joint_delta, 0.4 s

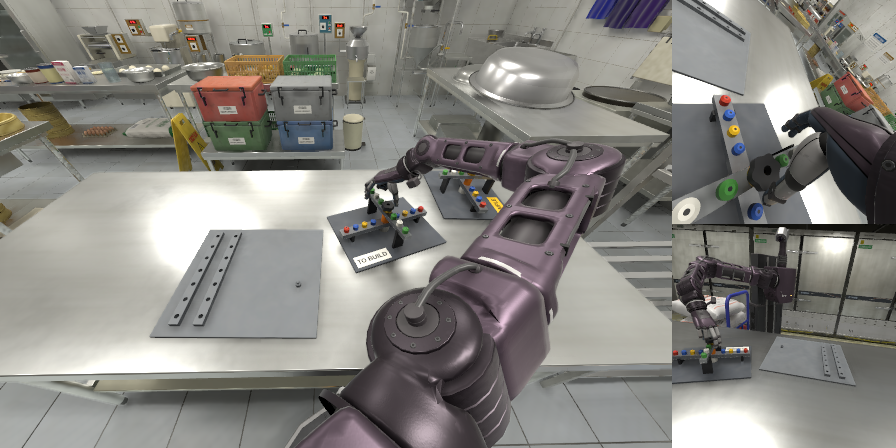R joints 58 108 -78 84 129 -42 -46, 325 -576 113, 1 0 -100, 100 10 1, 77, tips 5 -6 103, 20 83 105, 5 83 105, -8 34 56, -18 33 50. Torso joints 611. Base. Head -52 44. Camera 100 -70 536, 44 -56 -70, -79 -61 0

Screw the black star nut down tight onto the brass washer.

R498515494524500511507500t508501501i500500500m500500500r500500500l500500500 B500500500
